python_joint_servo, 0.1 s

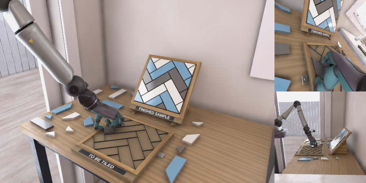R joints -2 49 -28 110 42 -5 -1, 511 -224 15, -1 0 -100, 59 -81 0, 30, tips 16 15 107, 16 78 107, 6 43 73, -10 41 62, -22 39 56. Torso joints 736. Base. Camera -106 -632 501, 84 38 -40, 41 -91 0
arm.servo_j([-0.035, 0.856, -0.486, 1.912, 0.737, -0.087, -0.013])
arm.gripper.move(0.030)
arm.move_thumb(0.016, 0.015, 0.107)
arm.move_index(0.016, 0.078, 0.107)
arm.move_middle(0.006, 0.043, 0.073)
arm.move_ring(-0.010, 0.041, 0.062)
arm.move_little(-0.022, 0.039, 0.056)
torso.move(0.736)
base.move(0.000, 0.000, 0.000)

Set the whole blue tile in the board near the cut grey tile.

arm.servo_j([-0.063, 0.841, -0.520, 1.915, 0.743, -0.059, -0.015])
arm.move_thumb(0.015, 0.015, 0.107)
arm.move_index(0.016, 0.079, 0.107)
arm.move_middle(0.006, 0.044, 0.074)
arm.move_ring(-0.010, 0.041, 0.064)
arm.move_little(-0.021, 0.039, 0.057)
